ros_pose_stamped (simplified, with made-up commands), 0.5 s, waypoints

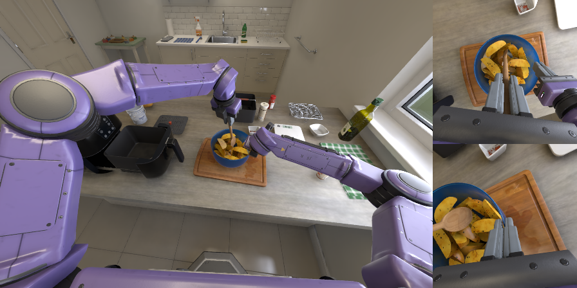R 574 -148 119, 54 -4 -84, -33 -93 -17, 5. L 591 -30 270, 30 -17 -94, -50 -87 0, 11. Base. Head 2 48. Camera 128 2 640, 67 3 -74, 4 -100 0
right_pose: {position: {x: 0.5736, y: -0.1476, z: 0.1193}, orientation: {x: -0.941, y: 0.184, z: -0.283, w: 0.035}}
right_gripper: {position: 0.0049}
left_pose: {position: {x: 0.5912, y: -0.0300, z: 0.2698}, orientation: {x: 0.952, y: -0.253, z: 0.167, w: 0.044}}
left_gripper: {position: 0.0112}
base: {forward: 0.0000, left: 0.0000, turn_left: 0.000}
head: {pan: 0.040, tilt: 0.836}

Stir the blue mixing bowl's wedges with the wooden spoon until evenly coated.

right_pose: {position: {x: 0.5735, y: -0.1483, z: 0.1196}, orientation: {x: -0.940, y: 0.184, z: -0.286, w: 0.038}}
right_gripper: {position: 0.0031}
left_pose: {position: {x: 0.5550, y: -0.0014, z: 0.2748}, orientation: {x: 0.964, y: -0.252, z: 0.088, w: -0.015}}
left_gripper: {position: 0.0000}
base: {forward: 0.0000, left: 0.0000, turn_left: 0.001}
head: {pan: 0.041, tilt: 0.836}
